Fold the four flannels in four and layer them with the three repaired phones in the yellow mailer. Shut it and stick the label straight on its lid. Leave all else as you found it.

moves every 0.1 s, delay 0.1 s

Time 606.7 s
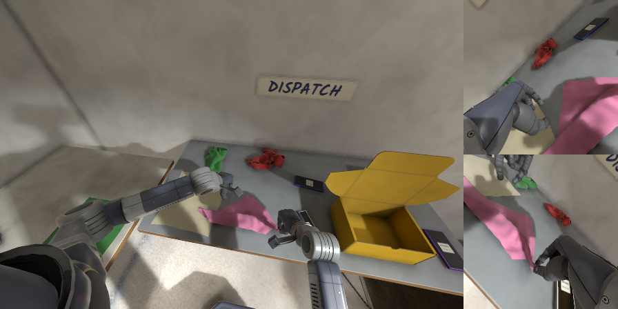C542 R549660319499600509490491599000t515539625i518552626m506545562r490543556l478542551e549635215 L498647350504600500460502408016t515475624i515432625m507457574r490460566l479461559e411602295 E510542

L534507514501511502500e527493523
L532508513501510502500e527493520
L529510512500509501500
L524513510500507501500
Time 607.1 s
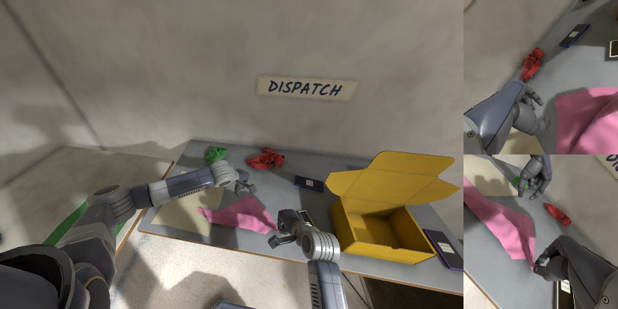C543 R549660319499600509490491599000t515539625i518552626m506545562r490543556l478542551e548635215 L513650357500600500446500416016t515475624i515432625m507457574r490460566l479461559e423598305 E510542

L519516507500505500500
L514515505501503499500
L510512503501502499500
L505506501
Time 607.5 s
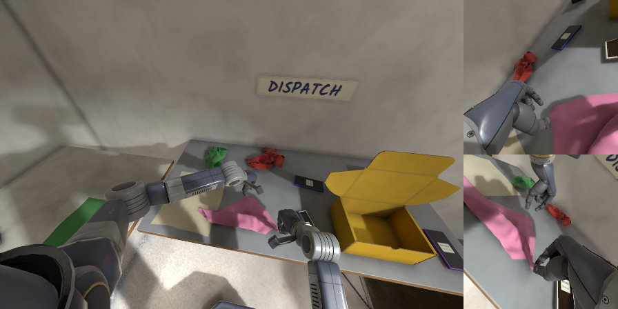C543 R549660319499600509490491599000t515539625i518552626m506545562r490543556l478542551e548635215 L521658361500600500440500420016t515475624i515432625m507457574r490460566l479461559e433599309 E510542

hold
hold
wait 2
L500503498500498500500
L500507498500496500500
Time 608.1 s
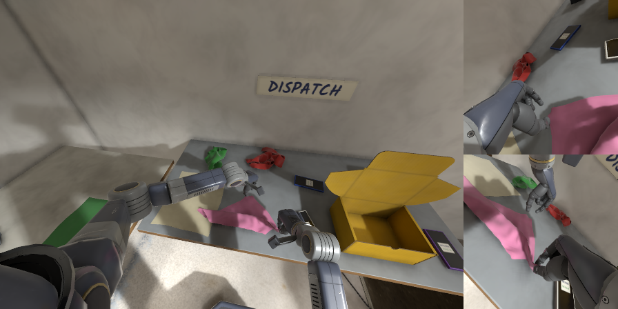C543 R549660319499600509490491599000t515539625i518552626m506545562r490543556l478542551e548635215 L521658361501600500439500420016t515475624i515432625m507457574r490460566l479461559e433599309 E510542

L499509497500496500500
L499510497500495500500
L499511496500495500500e504504498
L500510496500495500500
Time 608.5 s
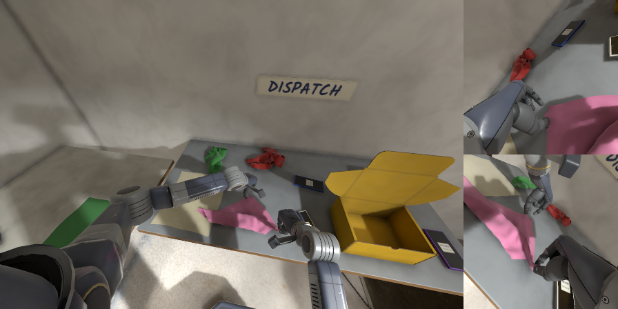C543 R549660319499600509490491599000t515539625i518552626m506545562r490543556l478542551e548635215 L521662360501600500445500417016t515475624i515432625m507457574r490460566l479461559e434602307 E510542

L500509497501495500500
L500508497500496501500
L500504498
hold
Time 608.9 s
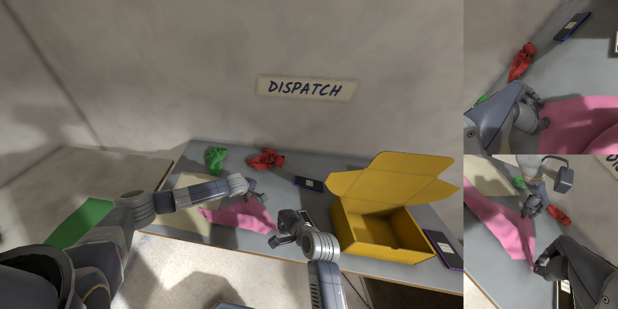C542 R549660319499600509490491599000t515539625i518552626m506545562r490543556l478542551e548635215 L521667359500600500451500413016t515475624i515432625m507457574r490460566l479461559e436604306 E510542

hold
Lt500495500i500505500
hold
Lt500495500
Lt500495500i500505500
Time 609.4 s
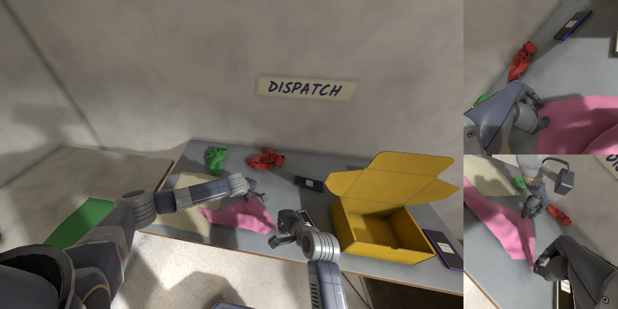C542 R549660319499600509490491599000t515539625i518552626m506545562r490543556l478542551e548635215 L521667359500600500451500413010t515472624i515435625m507457574r490460566l479461559e436604306 E510542

Li500505500
Lt500495500i500505500
Lt500495500i501506500
Lt500495500i501506500
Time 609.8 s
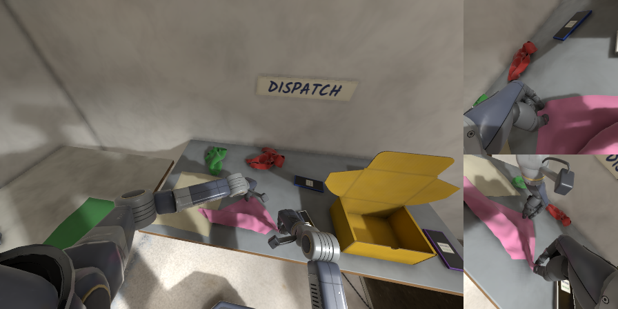C542 R549660319499600509490491599000t515539625i518552626m506545562r490543556l478542551e548635215 L521667359500600500451500413005t515468625i515440626m507457574r490460566l479461559e436604306 E510542

Lt500495500i501506500
Lt501494500i501506500
Li501507499
Lt500494499i501507498
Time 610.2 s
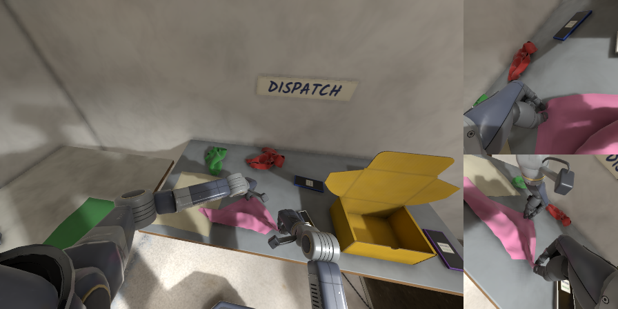C542 R549660319499600509490491599000t515539625i518552626m506545562r490543556l478542551e548635215 L521667359500600500451500413000t515462625i516446626m507457574r490460566l479461559e436604306 E510542

Lt500492499i501507498
Lt500494499i500504499
Lt501492497i501508497m500500499r500500499
Lt501487495i502514495m500500497r500500497l500500497
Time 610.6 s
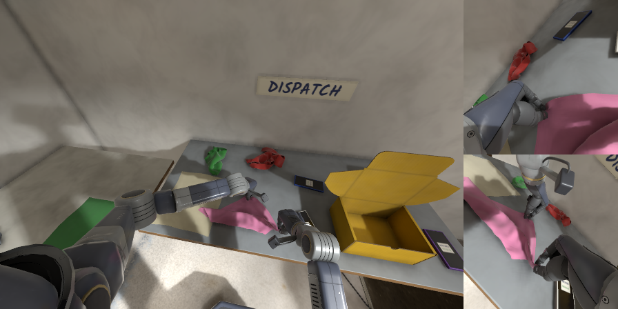C542 R549660319499600509490491599000t515539625i518552626m506545562r490543556l478542551e548635215 L521667359500600500451500413000t515461626i516446626m507457574r490460566l479461559e436604306 E510542

Li503515495
Lt501486496m500500497r500500497l501500497
Lm500500497r500500497l501499498
Lm500500497l501499498
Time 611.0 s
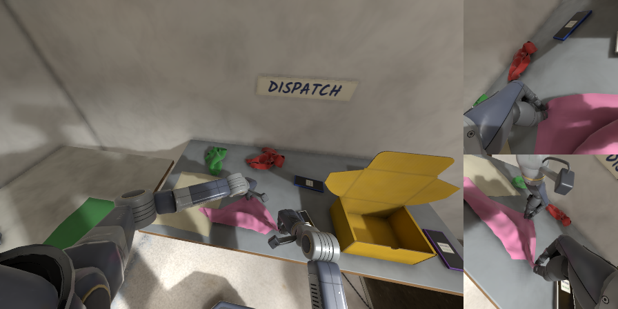C542 R549660319499600509490491599000t515539625i518552626m506545562r490543556l478542551e548635215 L521667359500600500451500413000t515462625i518447626m507457571r490460563l479460556e436604306 E510542

Lm500500497r500500497l500500498
Lm500500497r500500497l500500498
Lm500500497l500500498
Lm500500497r500499497l500499498
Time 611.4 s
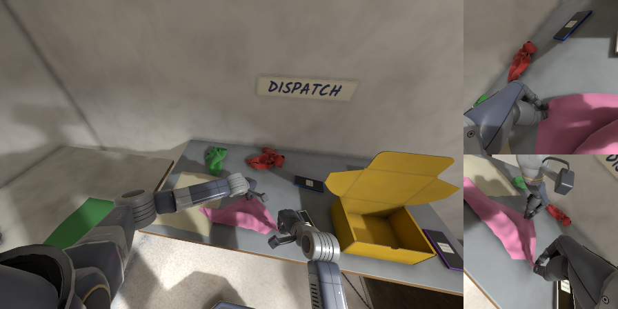C542 R549660319499600509490491599000t515539625i518552626m506545562r490543556l478542551e548635215 L521667359500600500451500413000t515461625i518447626m507457567r490460559l479460553e436604306 E510542

Lm500500497l500499498
Lm500499498
Lm500499498r500499499l500499499
Lm500499499
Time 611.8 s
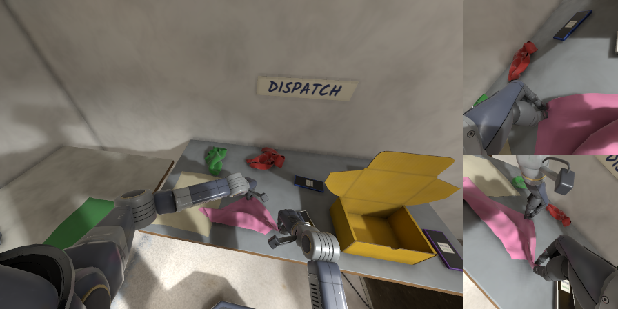C542 R549660319499600509490491599000t515539625i518552626m506545562r490543556l478542551e548635215 L521667359500600500451500413000t515461625i518447626m507455563r490458556l478458551e436604306 E510542

Lm500499499r500499499
Lr499499499
hold
L499497499
L497490500r500499500
L496482502
L495479502
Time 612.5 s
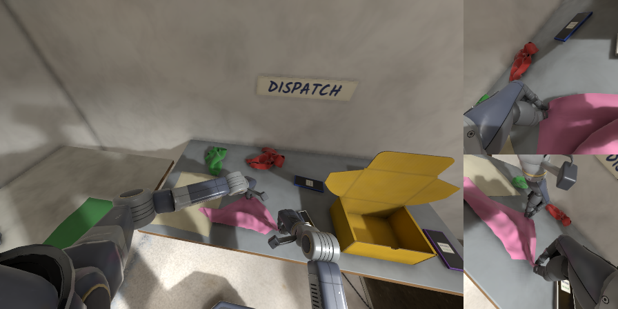C543 R549660319498600509490491599000t515539625i518552626m506545562r490543556l478542551e548635215 L520664359500600500451499413000t515461626i518447626m507455563r490457556l478458551e435603306 E510542

L495479502
L496480502e494490505
L497485501e496492504
Le498496502
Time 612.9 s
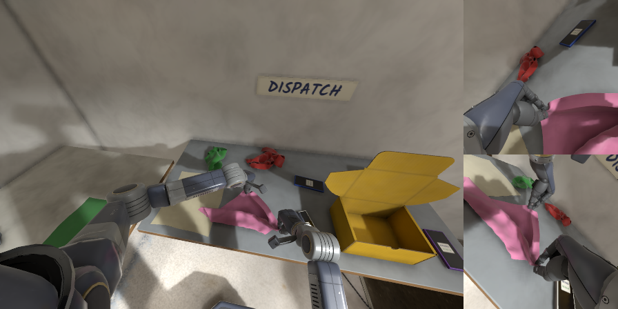C542 R549660319498600509490491599000t515539625i518552626m506545562r490543556l478542551e548635215 L518655360500600500451500413000t515461626i518447626m507455563r490457556l478458551e432599308 E510542

hold
hold
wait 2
R500495499 L500495499501500500500
R500491499501501500500 L500491499501501499500
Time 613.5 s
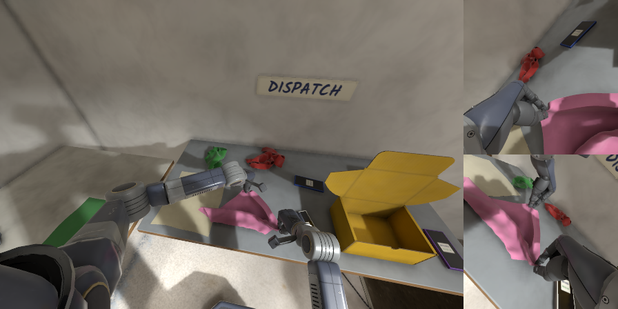C543 R549659319498600509490491599000t515539625i518552626m506545562r490543556l478542551e549635215 L518654360500600500451500413000t515461626i518447626m507455563r490457556l478458551e432599308 E510542

R499486498502502500500 L500487500501502499500
R498482498502502500500 L501483500501502499500
R499478498503502500500 L501479499501502499500
R499475498504502500500 L502477499502503499500
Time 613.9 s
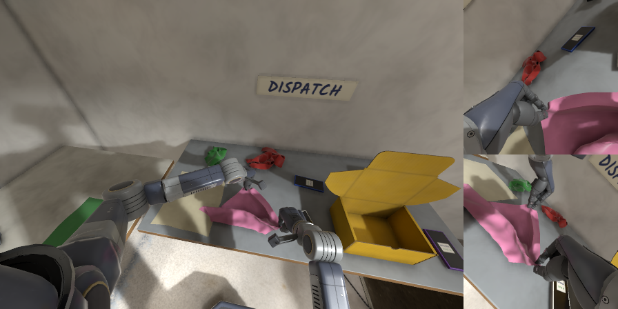C542 R548653319499599512492488599000t515539625i518552626m506545562r490543556l478542551e549635215 L519648361501600501449502414000t515461626i518447626m507455563r490457556l478458551e430597309 E510542

R498473498504503500500 L503475500502503499500e498488506
R498472498503503500500 L504474500502503499500e499486507
R499472498503503500500 L505474500502504499500
R499473497504503500500 L506475499501504499500
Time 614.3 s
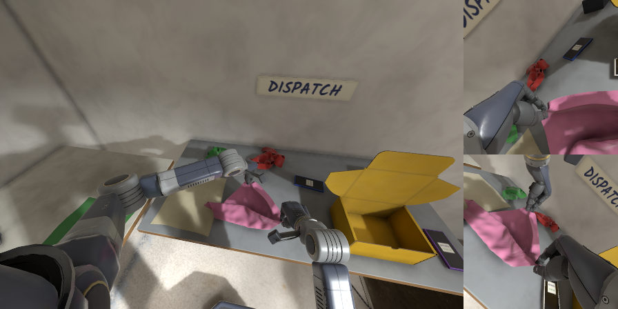C542 R548641318499598518497482598000t515539625i518552626m506545562r490543556l478542551e552636218 L520637361503600504445505417000t515461626i518447626m507455563r490457556l478458551e429591312 E510542

R498473497504503500500 L506475499501503499500
R497473497504503500500 L506474500502503499500
R498473497505503500500 L507474500503505498500
R498473497505503500500 L507475500503506497500e500489504
